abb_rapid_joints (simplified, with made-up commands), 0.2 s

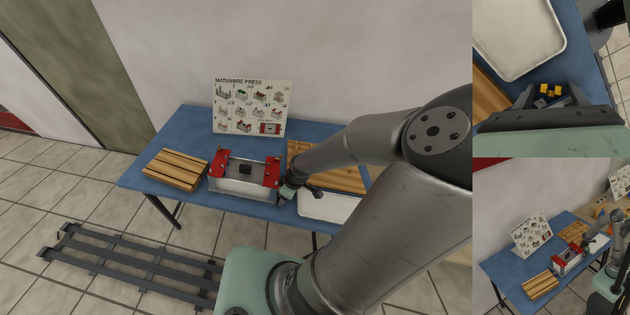R joints 20 12 27 141 -11 28 132, 349 30 832, 0 0 -100, -90 43 0, 68. Torso joints 441. Base. Head 12 50. Camera 8 167 1449, 63 14 -76, 22 -98 0
MoveAbsJ [20.0,12.4,27.1,141.3,-11.5,28.1,132.3], v10, fine, tool0;
g_MoveTo 67.6;
Set_torso [441.5];
Set_base [0.0,0.0,0.0];
Set_head [12.4,49.6];

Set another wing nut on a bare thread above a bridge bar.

MoveAbsJ [20.0,12.3,27.1,141.3,-11.4,28.1,132.3], v10, fine, tool0;
Set_base [0.0,-0.1,0.0];
